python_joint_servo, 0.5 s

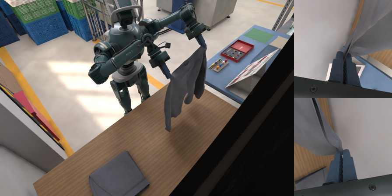R joints 111 38 -76 100 71 -93 -30, 548 -160 1347, 70 -2 -71, 71 0 70, 3. L joints 123 44 -90 103 79 -84 -31, 541 184 1352, 72 1 -70, -70 1 -72, 3. Torso joints 499. Base. Camera 938 -690 1945, -47 44 -76, 72 69 -5
right.servo_j([1.942, 0.669, -1.327, 1.752, 1.247, -1.623, -0.531])
right.gripper.move(0.003)
left.servo_j([2.143, 0.766, -1.568, 1.795, 1.375, -1.462, -0.544])
left.gripper.move(0.003)
torso.move(0.499)
base.move(0.000, 0.000, 0.000)

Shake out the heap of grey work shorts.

right.servo_j([1.934, 0.674, -1.329, 1.765, 1.242, -1.621, -0.524])
right.gripper.move(0.001)
left.servo_j([2.136, 0.772, -1.572, 1.810, 1.365, -1.456, -0.533])
left.gripper.move(0.005)
torso.move(0.500)
